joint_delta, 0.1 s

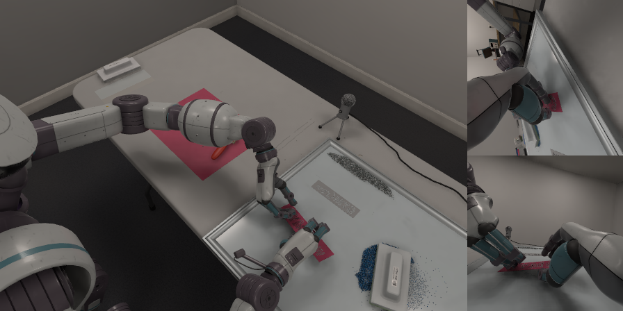R joints 22 44 6 125 4 -28 68, 708 -376 42, 73 30 -61, 68 -33 65, 35, tips 23 31 151, 29 84 154, 6 89 153. L joints 104 10 -71 81 101 -65 -119, 732 -290 44, 39 -63 -67, 92 35 20, 11, tips 21 -42 153, 30 -73 155, 6 -74 154. Torso joints 273. Camera 250 -605 967, 41 48 -77, 75 -67 -2

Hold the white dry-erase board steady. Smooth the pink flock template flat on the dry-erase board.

R505503496496504498500535t499472500i500511500m500508501 L496498498493497501495501t500500500i500498501m500500500
